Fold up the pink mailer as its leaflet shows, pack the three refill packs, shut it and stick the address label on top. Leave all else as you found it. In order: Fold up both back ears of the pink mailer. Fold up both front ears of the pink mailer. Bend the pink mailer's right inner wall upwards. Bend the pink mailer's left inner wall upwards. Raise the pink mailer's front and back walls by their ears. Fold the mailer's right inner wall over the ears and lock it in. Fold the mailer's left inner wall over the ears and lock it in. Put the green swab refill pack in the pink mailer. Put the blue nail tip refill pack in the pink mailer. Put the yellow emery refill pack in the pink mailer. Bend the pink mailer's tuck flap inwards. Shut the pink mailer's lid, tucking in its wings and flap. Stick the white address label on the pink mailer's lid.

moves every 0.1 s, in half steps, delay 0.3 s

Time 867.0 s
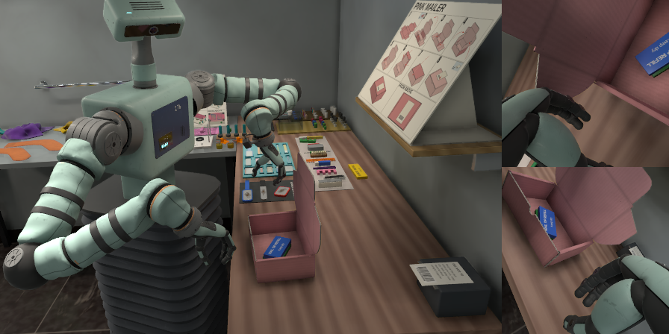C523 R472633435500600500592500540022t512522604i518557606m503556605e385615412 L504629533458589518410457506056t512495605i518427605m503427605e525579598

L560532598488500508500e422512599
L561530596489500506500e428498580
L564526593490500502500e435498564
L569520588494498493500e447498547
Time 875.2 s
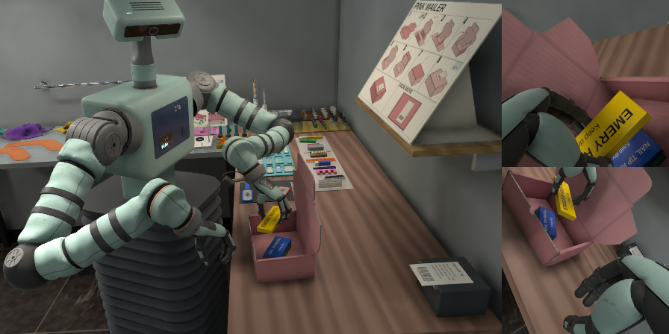C523 R472633436500600500592500540022t512522604i518557606m503556605e385615412 L506640489500600500409500541037t514488604i518438606m503438605e517605566

L514578508
L510570507
L503550503
L499530502
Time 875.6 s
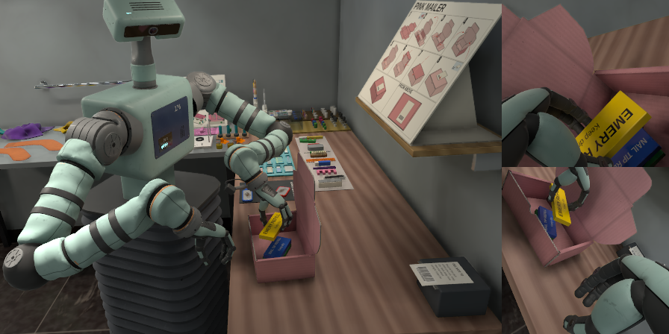C523 R472633435500600500592500540022t512522604i518557606m503556605e385615412 L508648489500600500409500541037t514488604i518438606m503438605e515609569

L499516502
L498506504t500491499i500506499m500504499
L498500504t500497500i500502500m500501500
L499500502500498500500t500501500i500499500m500499500
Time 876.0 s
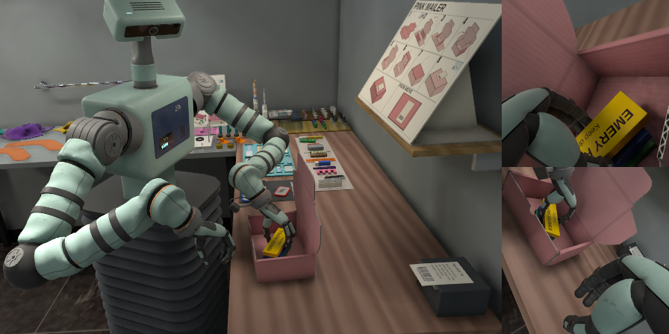C523 R472633436500600500592500540022t512522604i518557606m503556605e385615412 L509661490500600500409500542037t513488605i518438606m503438605e513614571

L499500502t500501500i500498500m500498500
Lt500501500i500498500m500497500
Lt500502500i500497500m500496501
Lt500505500i500493500m500491501
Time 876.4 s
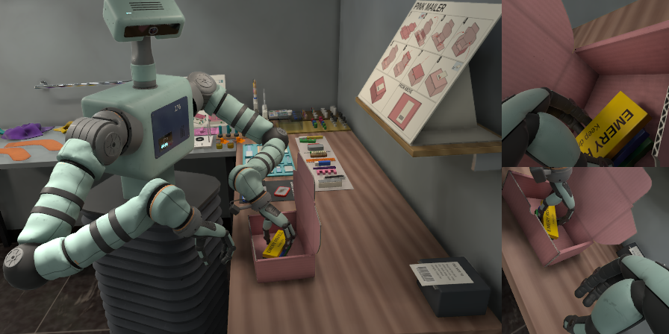C523 R472633436500600500592500540022t512522604i518557606m503556605e385615412 L509662490500600500409500541039t513489605i518438606m503438605e513614571

Li500493500m500489501
Lt500502500m500492500
Lt500499500m500498500
L498488504m500501500e507490499
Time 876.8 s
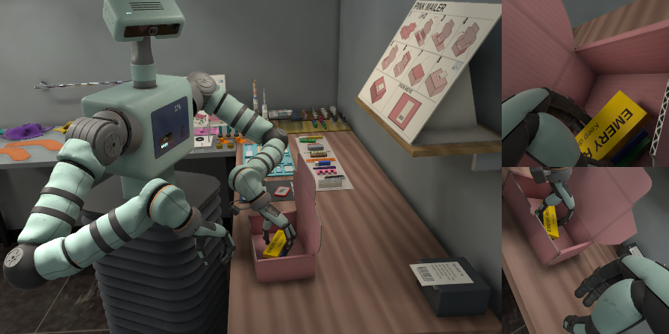C523 R472633435500600500592500540022t512522604i518557606m503556605e385615412 L509662490500600500409500541049t513493605i518432606m503432606e512614571

L492452508e513480499
L490414513t500498500i500501500m500503500e515474500
L485400524499498497500t500492500i500507500m500508500e516474503
L483400534497496492500t500499500i500501500m500502500e517474505
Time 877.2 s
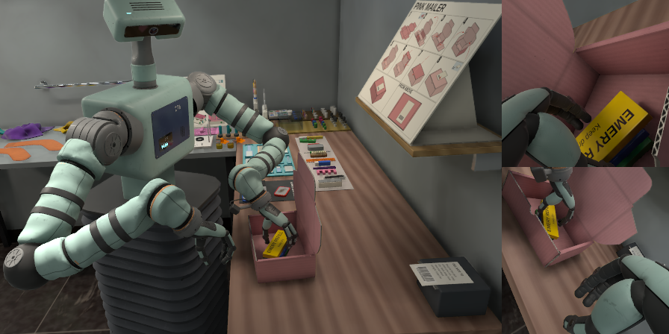C523 R472633435500600500592500540022t512522604i518557606m503556605e385615412 L509660490500600500409500541052t513493605i518429606m503428606e513613571

L489402545494492484500t500495499i500502499m500502499e518470508
L496410549492490479500t500499500i500503500m500503500
L499444532496492485500t500496500i500505500m500505500
L499480513t500496500i500505500m500505500
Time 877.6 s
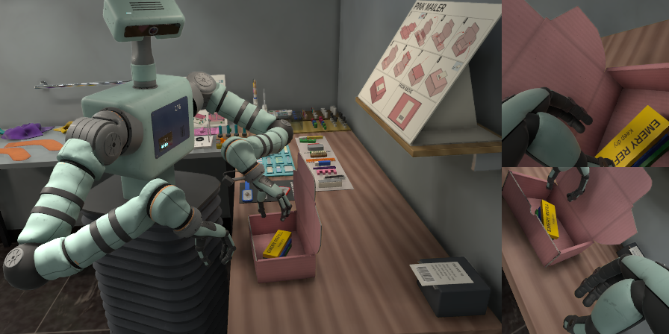C523 R472633435500600500592500540022t512522604i518557606m503556605e385615412 L506639496505600498408505539045t513489605i518432606m503433606e517608572

Lt500496500i500504500m500504500
L499498502500500500500t500498500m500501500
Lt500494499i500505499m500503499
L498498504t499499500i500501500m500501500
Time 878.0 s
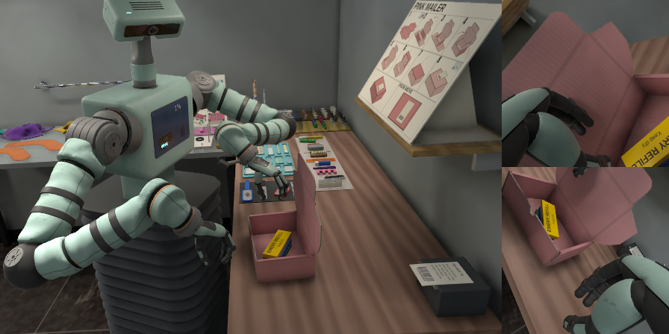C523 R472633436500600500592500540022t512522604i518557606m503556605e385615412 L507629501513599495407514534036t513485605i518437605m503437605e519603573

Lt499499500 B500499501
Lm500499500 B497494507
Li500499500 B492484518
B487473531
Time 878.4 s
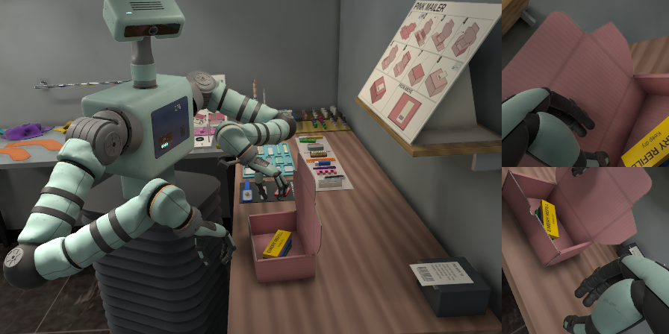C523 R472633436500600500592500540022t512522604i518557606m503556605e385615412 L507630501513599495407514534029t513482604i518440605m503440605e519603573

B482462543
B478454553
B476448559
B475444563
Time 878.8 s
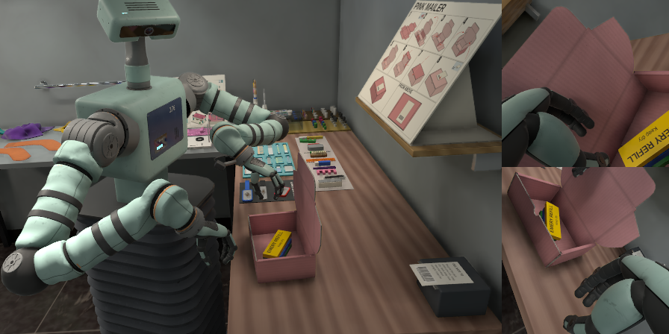C523 R473633434500600499589501546022t512522604i518557606m503556605e385615406 L503630502513599495405514528031t512482604i518439605m503439605e512603573

B475442565
B475444564
B477449558
B480455551
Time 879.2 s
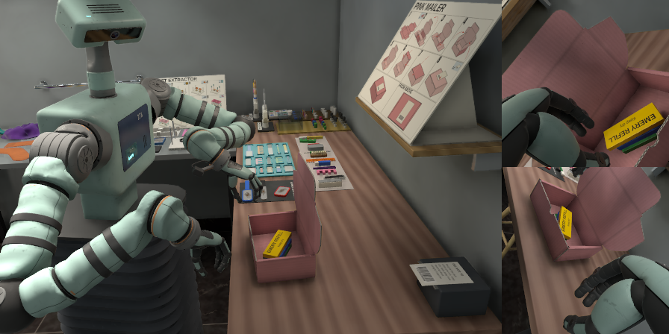C523 R471633426500600500579500561022t512522604i518557606m503556605e391615384 L488629498514599498402514510031t512482604i518439605m503439605e486603571

B483463542
B487473531
B492485518
hold
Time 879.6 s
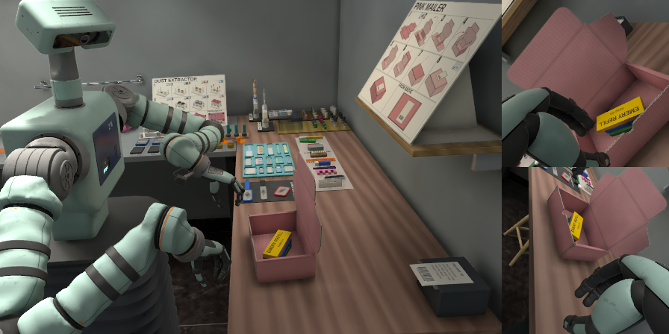C523 R472633418500600500567500574022t512522604i518557606m503556605e401615364 L476629492514599501401514493031t512482604i518439605m503439605e460603565

hold
hold
hold
hold
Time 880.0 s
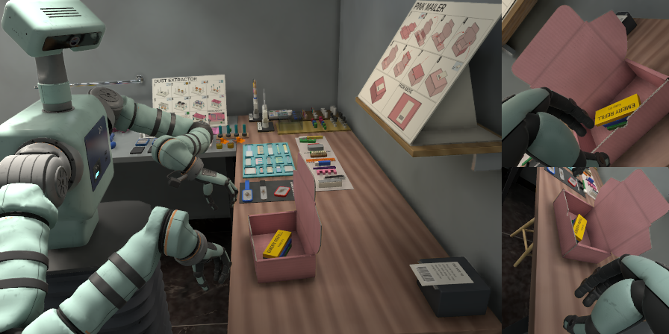C523 R472633417500600500564500577022t512522604i518557606m503556605e406615357 L473629491514599502402514488031t512482604i518439605m503439605e451603562

hold
hold
hold
hold
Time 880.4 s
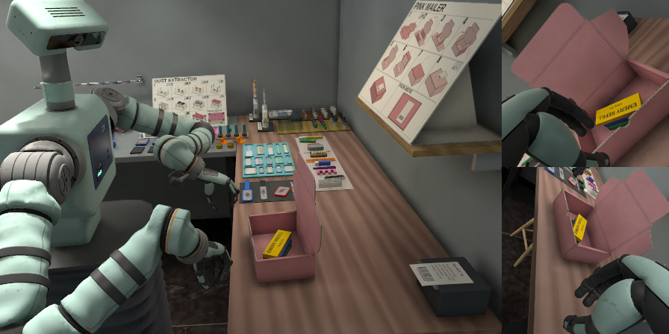C523 R472633417500600500564500577022t512522604i518557606m503556605e405615357 L473630492514599502402514488031t512482604i518439605m503439605e452603561

hold
R525502539501480494500t500495500i500504499m500505500 L532468503
R553508579499462487500e588532544 L566438504
R566508594500454485500i500504500e599538563 L582430507
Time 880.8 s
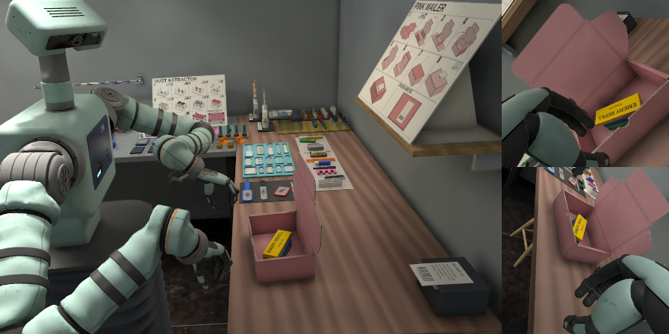C523 R472633418500600500564500577022t512522604i518557606m503556605e405615357 L473630492514599501402514488031t512482604i518439605m503439605e452603561

R565508596501454483500e594532571 L583430510501502498500
R563508597501454483500e586526574 L578428510
R560508593501454483500e583518580 L576428507
R559510591501454483500e574512582 L575430502
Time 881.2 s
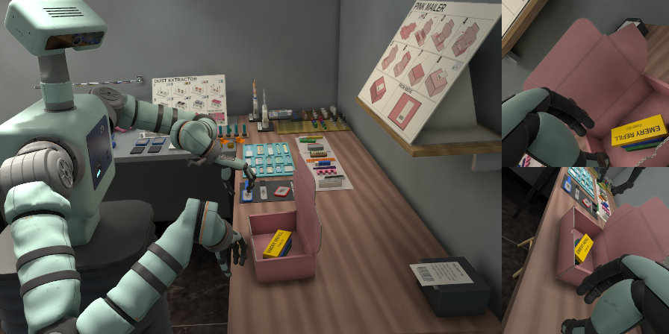C523 R484635433509600501540495591031t512518604i518561605m503561605e420620365 L488618492514599502402514489031t512482604i518439605m503439605e455597562

R555518585501458483500e563510582 L579434499
R545538567499468487500e539516571 L582446492
R530554548500478491500e517520557 L587460485
R514536523501488494500 L590480484
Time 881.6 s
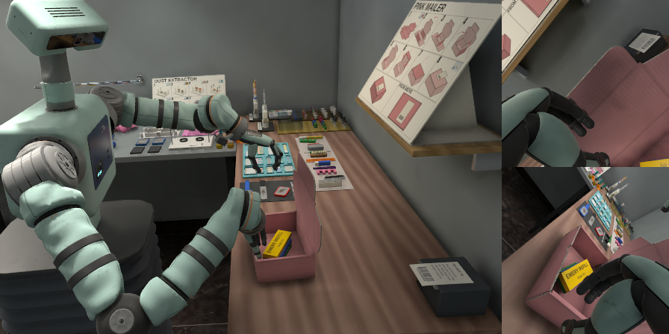C523 R498638454519598506506492600031t512518604i518562605m503561605e438624382 L506603493514599502402514489031t512482604i518439605m503439605e458588559

R503510508 L582496487
R497498501 L549502493500502496500
hold
R497496501500500500500 L498498504499500497500
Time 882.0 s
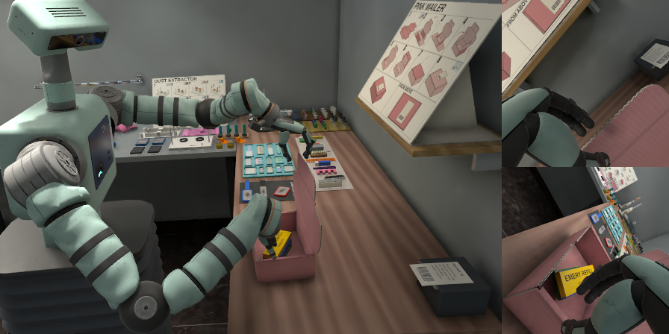C523 R504647462523597509491493599031t512518604i518562605m503561605e443627394 L526597491513599502402513489031t512482604i518439605m503439605e462582550

hold
R499502502 L497500501
R497522501 L498514499
R498542499 L496528500
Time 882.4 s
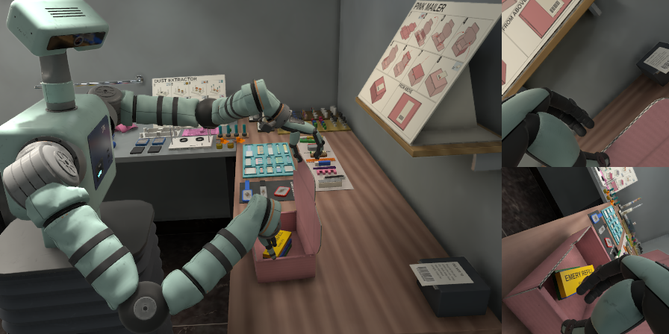C523 R504647462523597509491492599031t512518604i518562605m503561605e443627394 L530597490515599502402515490031t512482604i518439605m503439605e462581547

R497546501 L496534500
R497536501t500503500i500497500m500497500 L497532501t500497500i500503500m500502500
R497518501t500505500i500494500m500495500 L497518503t500495500i500505500m500505500
Li500505500
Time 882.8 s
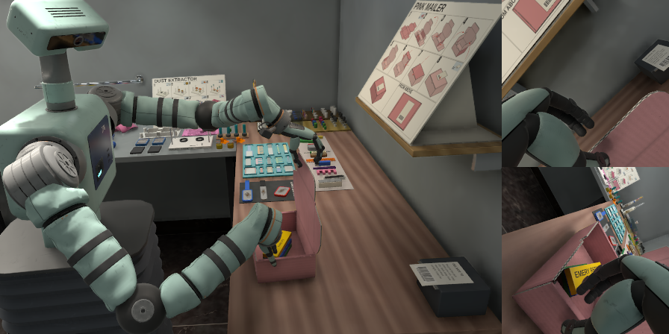C523 R504654462523597509491492599031t512518604i518562605m503561605e441629395 L530601490515599502402515490031t512482604i518439605m503439605e462583548

Rt500504500i500494500m500495500 Lt500496500i500505500m500505500
Rt500503500i500494500m500495500 Lt500496500i500505500m500505500
Rt500503500i500494500m500495500 Lt500496500i500505500m500505500
Rt500503500i500494500m500495500 Lt500496500i500506500m500505500
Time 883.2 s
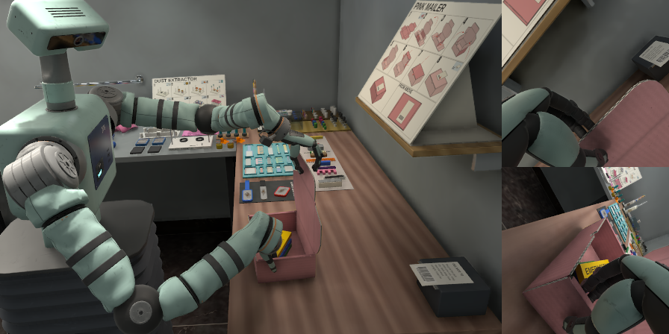C523 R504658462523597509491492599022t512522604i518556606m503557605e439631396 L530605490515599502402515490022t513478604i518444605m503443605e461586548

Rt500504500i500494500m500495500 Lt500496500i500506500m500505500
Rt500504500i500494500m500495500 Lt500496500i500506500m500505500
Rt500504500i500493499m500495500 Lt500496500i500506500m500505500
Rt500499500i499498499m500495500 Lt500495500i500506500m500505500
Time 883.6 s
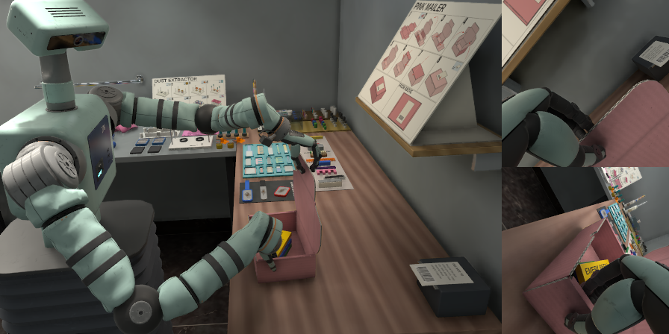C523 R504658462523597509491492599012t513525604i518549606m503551605e439631396 L530605490515599502402515490011t513473604i518450606m503449605e461586548

Rt500504499i499496498m500499499 Lt500495500m500505500
Rt501513496i499492497m500498498 Lt500499500m500501500
Rt502521493i499488495m501496497 Lt501492497i499506498m500501499
Rt503522492i499486494m501494497 L497498501t502484493i499510495m500503497
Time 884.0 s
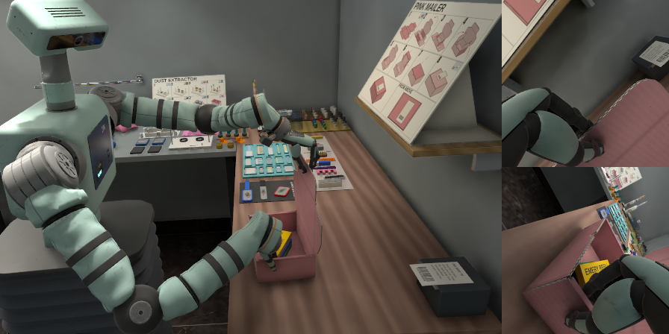C523 R504658462523597509491492599008t512525605i518545606m503546606e439631396 L530605490515599502402515490002t513469605i518456606m503455605e461586548

Lt502479491i498513494m501505497
Rt502520492i497486494 L496496500500500496500
R497500501 L489498500501500483500i496514494m500505498
L480500500503500468500
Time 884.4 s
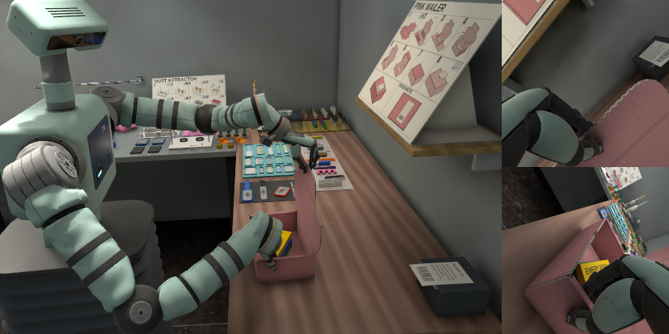C523 R504658462523597509492492599005t514528604i521544605m504546605e439631396 L530605490515599502402515490000t513468604i519458605m503456604e461586548

L474502500505500459500
L471506501505500452500e485530529
L471510501507500449500
L470516500506500446500
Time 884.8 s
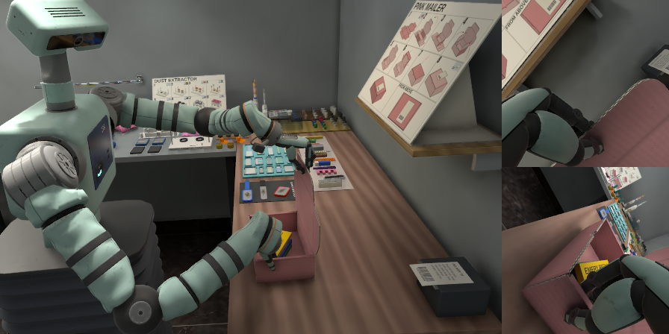C523 R504658462523597509492492599004t515528604i523544606m504545605e439631396 L528605490531595503406531490000t513468604i520458605m503457605e460589551

Ri493485493 L472522499505500448500
L474528500505500452500e483534510
L477534499505500452500e485530504
L480540500506500450500e484534497
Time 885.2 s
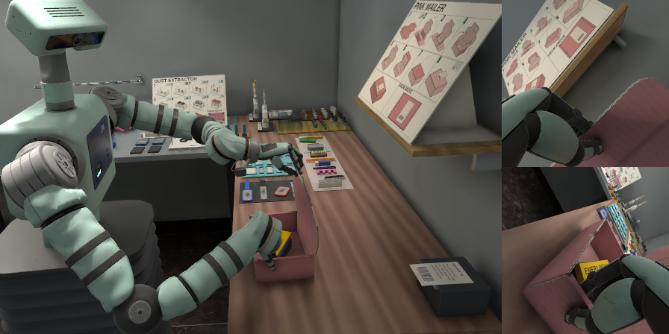C523 R504658462523597509492492599004t515528604i523544606m504545605e439631396 L523606489565576507425565491000t513468604i520458606m503457604e457596556

L485544500506500455500t502481492i496515493m501506497e483536493
L489544500505500459500t502486495i497512495m501505498e486532487
L490538498505500469500t500495498i499504498m500502499
L489532495503502477500t500500499i500499500m500499500
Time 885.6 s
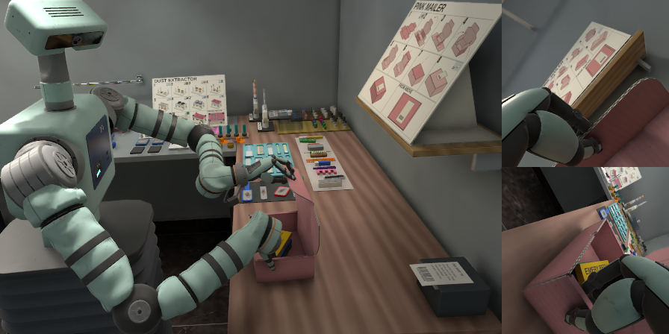C523 R504658462523597509492492599004t514528604i521544606m504545605e439630396 L518612489587548509453588494000t513467604i520457606m503456605e453604557

L493530497502502486500t499500499m499498500
L496530498502500490500i499500500m500499500
L500528500501500492500t500501500i499501500m500499500
L502528501501500494500t500503500i499499500m500498499
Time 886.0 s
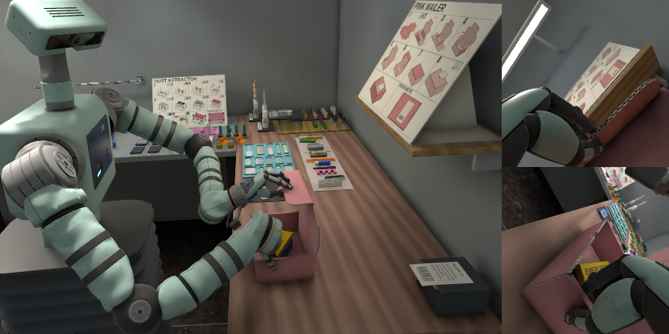C523 R504658462523597509492492599004t514528604i521544606m504545605e439630396 L516619488596527510473596497002t513469604i521455606m503455605e450610554

L504526500502500496500t500510500i498490498m500492499
L504522500t500505500i497495497m501498498
L506520501t500508500i498492495m501494499
L504516502t500503500i498495496
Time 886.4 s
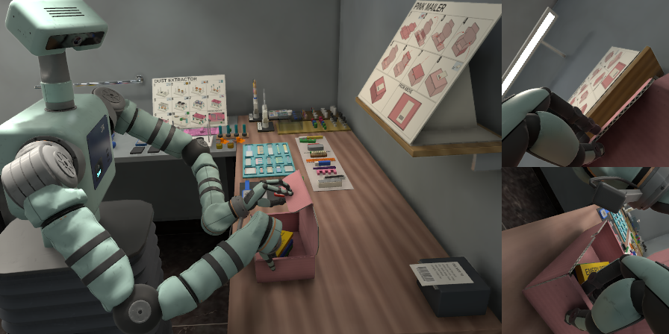C523 R504658462523597509492492599004t514528604i521544606m504545605e439630396 L516624488597521510480598498010t513472604i520450608m502450606e448614551

L491496500499500506500t500508501i498491497m501494499
L480474500499500508500t500508500i499492499m502494498e504488515
L475456498t500505500i500497502m501495498e508484517
Rt501516494i495487494m500497499 L473448497t500501500i501500503e506488516
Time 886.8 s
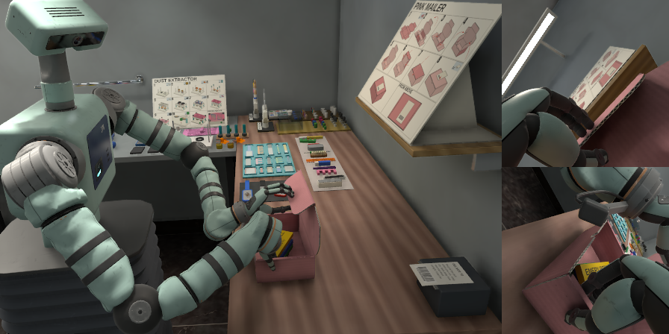C523 R504658462523597509492492599004t514528604i521544606m504545605e439630396 L517628488597520510480598498027t513479604i518441603m503439606e447615550

Rt500506499i498496499m500499500 L464448498i501502503m500500501e503492514
R498496499t500499500i501500500m500501500 L455454504499498508500t500497500i501498501m499500501
Rt501498500i503501500 L444482534488496543500t500497500m499503501
R499494502i502501499m500502499 L433512565477496577500m499504501e452532566
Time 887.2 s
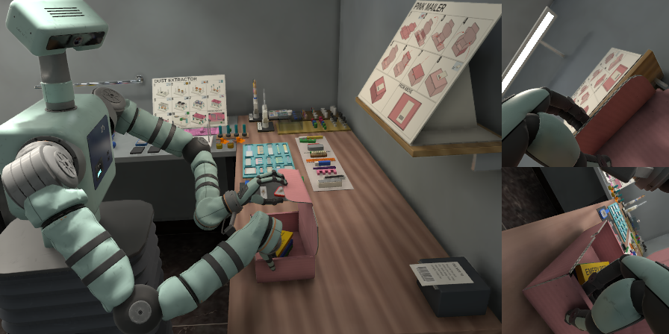C523 R504658462523597509492492599005t514528604i519545606m504546605e439631396 L511619487597524510476597497039t513485604i517435605m504433604e448613553

R497488503t500498500i501502500m500502500 L426522579472496586500i500499500m500504501e436544562
R497478501t500495499i501507499m500506500 L425526583470492581500t500501500i500501500m500502500e423558543
R506454492503506503500t499490500i499514500m500512501 L428530582469486576500t500495499i500505499e414568517
R515434480509516510500t499492500i498513500 L435530581468484573500t500499500i500502500m500502500e410572492
